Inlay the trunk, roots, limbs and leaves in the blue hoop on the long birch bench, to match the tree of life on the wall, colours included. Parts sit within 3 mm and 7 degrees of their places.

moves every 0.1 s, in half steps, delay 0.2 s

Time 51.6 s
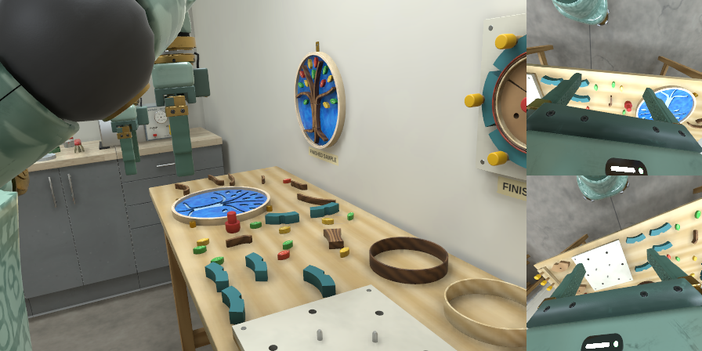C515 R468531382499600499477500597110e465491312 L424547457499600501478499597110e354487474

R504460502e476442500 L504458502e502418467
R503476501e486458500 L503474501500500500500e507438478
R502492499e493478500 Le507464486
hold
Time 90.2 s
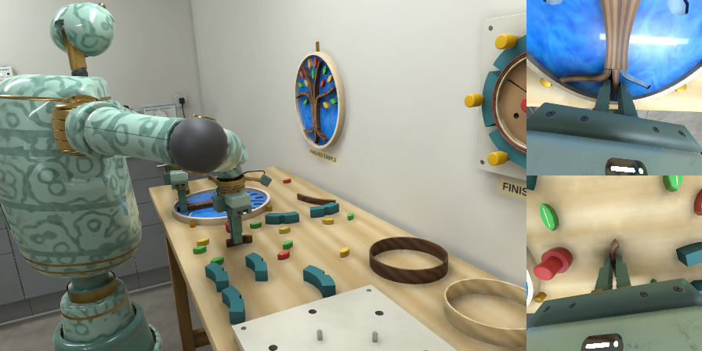C515 R472605476499600499546500411008e469531407 L429604540500600500517500401014e416558610

R494430506500496500500 L501442504500494500500
R487422513500492500500 L502436518500486500528
R477432530500482500500 L505444540500468500500
R464454551500472500500 L508462562500450500500
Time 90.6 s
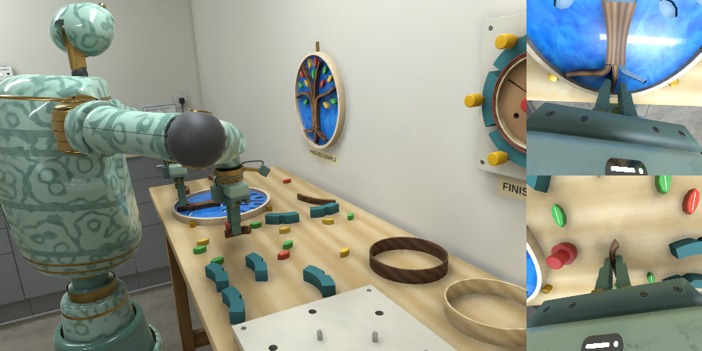C515 R472595477499600500547500412008e469526407 L429595540500600500520500402014e419548612

R454476567498464501500 L508480579500434500500e444472567
R449490575499458503500 L507494589498426501500
R446498577501456502500 L504500592501422502500
R445500576503456501500 L501500591501422502500
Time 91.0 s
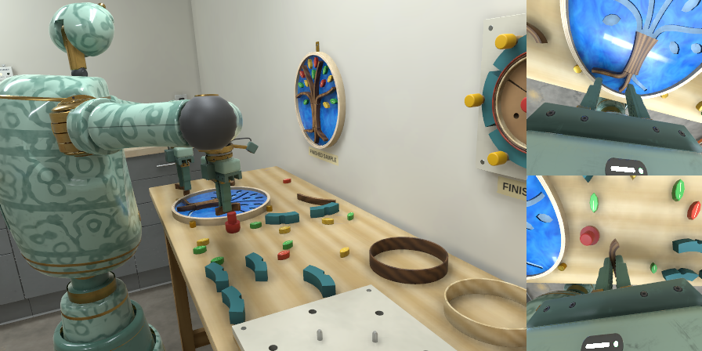C515 R464587488499600499565500424008e477523420 L430588554500600499556499417042e409541625

R445500576502456499500 L494498588500422500500
R446500577500456500500 L488498585500422500500
R444500578500456500500 L480500586503420501500
R446500577501456502500 L477500583503422501500
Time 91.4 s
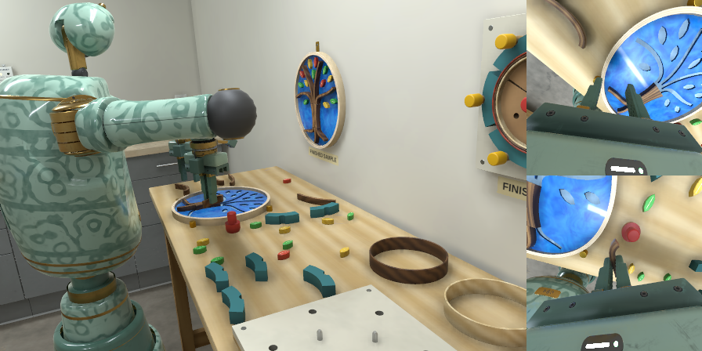C515 R453587504500600499586500448008e483522442 L430588572500600499592499460042e392536636

R447504575501456502500 L472504579500422500500
R447510575501458502500 L468510577500422500500
R452524568500462500500 L468522567500430500500
R460538556502468499500 L474532554501444502500
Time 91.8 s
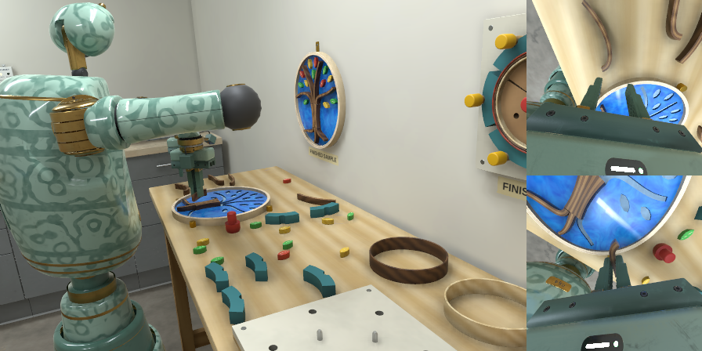C515 R443587520499600499598500478008e482522464 L425589589501600499599500516042e373533642

R476542536503480501500 L482536534501464502500
R490536517503490501500 L490528517502482499500
R498524504 L496518505502494499500
L498508501
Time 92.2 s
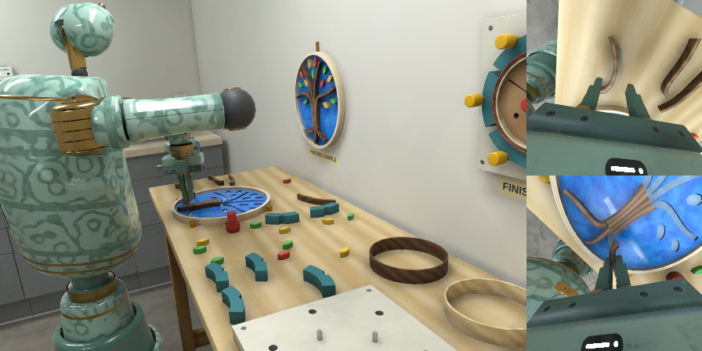C515 R435595530499600499600501497008e480527475 L420595599500600499587500550042e363533642

L500502500
L500500500500500500500
R499500498
hold
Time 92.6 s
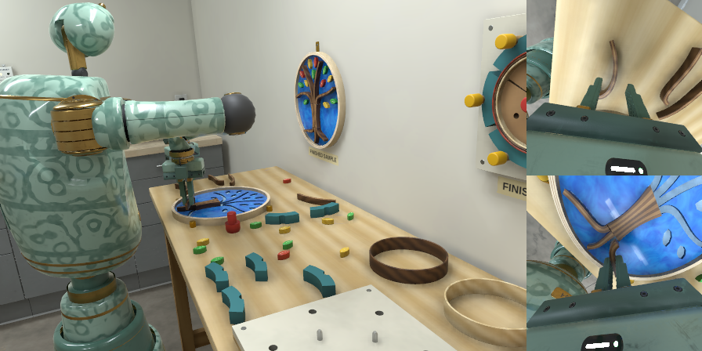C515 R435597530499600499600501498008e480527476 L420597599501600500586500551042e363534642

hold
L499500498500500500482
R498502497 L499508498
R497506495498500501500 L497516499
R498512497 L497522499
R499516498 L497522499
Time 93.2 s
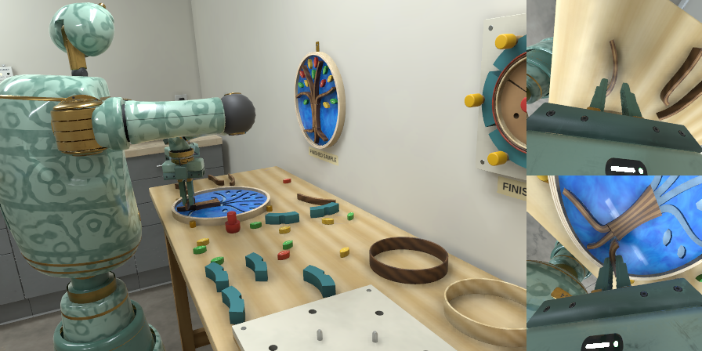C515 R435598530499600499600501498008e480528475 L420598599500600500586500551024e363535642

R501518502 L500520500
R501518504 L500516500501500502500
R501520504 L499512498
R500520500 L499508498
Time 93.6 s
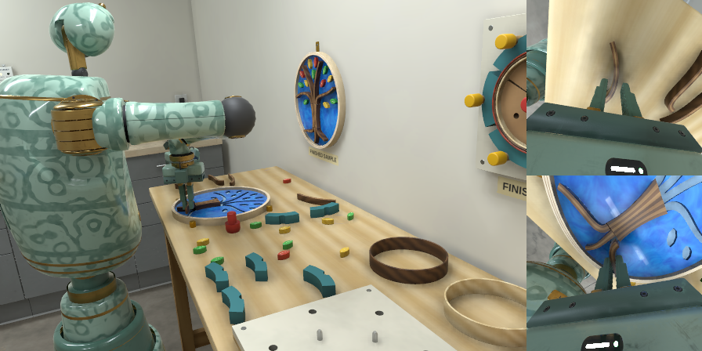C515 R435601530499600498600501498008e479530476 L420603599500600500586500551024e364536642

R499512498 L499504498
hold
hold
hold
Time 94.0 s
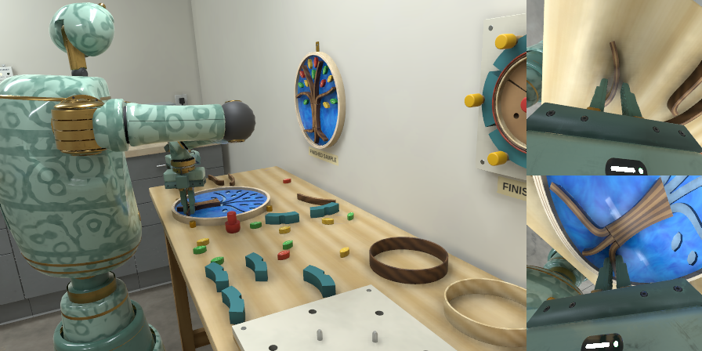C515 R435604530499600499600501498008e479532476 L420604599500600500586500551024e364537642

R500500500
hold
hold
L500500500
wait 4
R500500500500500500510 L500500500500500500476
R500500500500500500506
hold
hold
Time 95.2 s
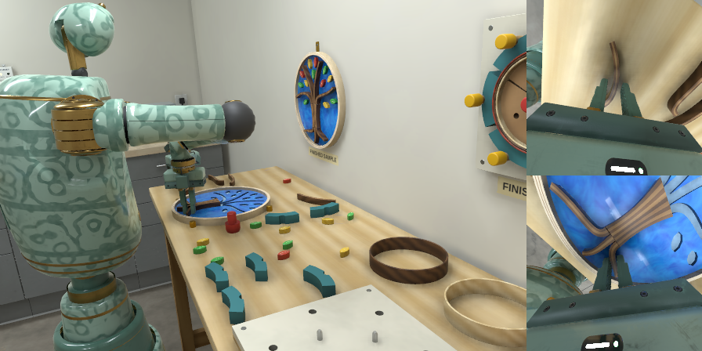C515 R435604531499600499600501498018e479532476 L420605599500600500586500551009e364537642

R499498498
R499480498 L497484499
R499454498 L497460499
R507432500500496500500 L504440495499502498500
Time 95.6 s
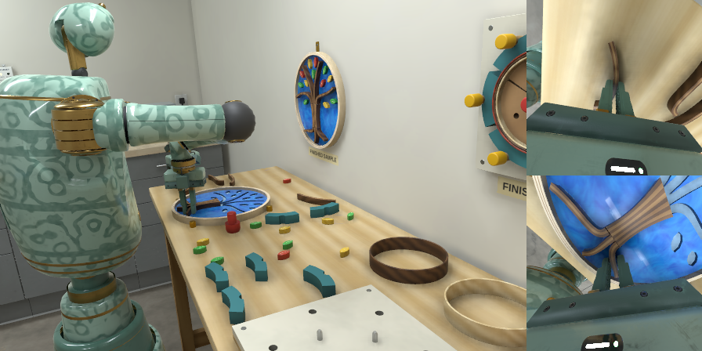C515 R435604530499600499600501498014e479531476 L420604599500600500586500551008e364537642

R523422502500490500540 L513434487
R553432503500480500540 L531446472500506500500
R588452506500470500540 L549462455501510502500
R617474508500462500512 L564480440500512500500
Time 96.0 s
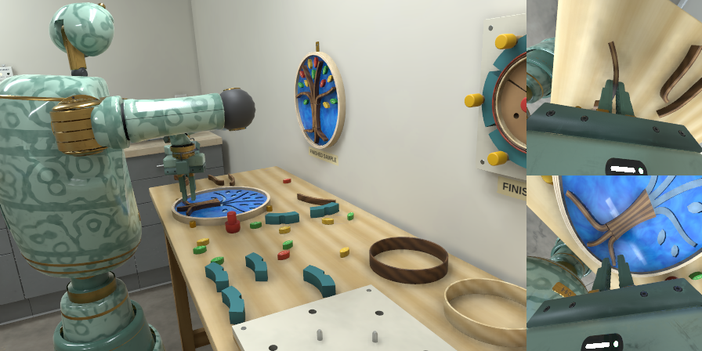C515 R438590531499600499600501503028e481520472 L422593597501600500586499550008e367533642

R629490509500458500500 L569492434500512500500
R632496510500454500500 L571498433499512498500
R636498509500452500500 L572498432499512498500
R636500509499452498500 L572502432499514498500
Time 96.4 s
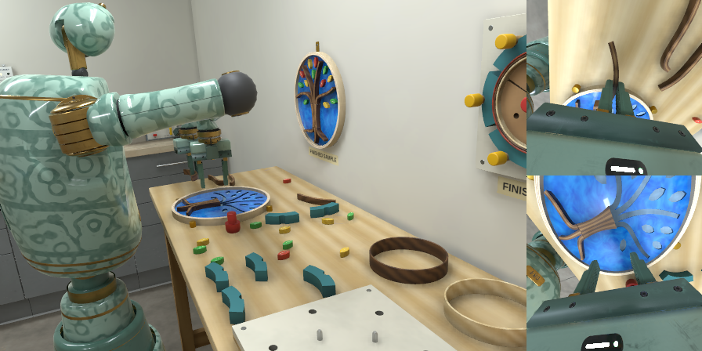C515 R463585533499600499595502530055e482515465 L435589586500600501590500543008e389534637

R636500509499454498500 L572508432499514498500
R629498509502456499500 L564516440499512498500
R619498509502458499500 L550526452499510498500
R597500507501466497500 L534530468
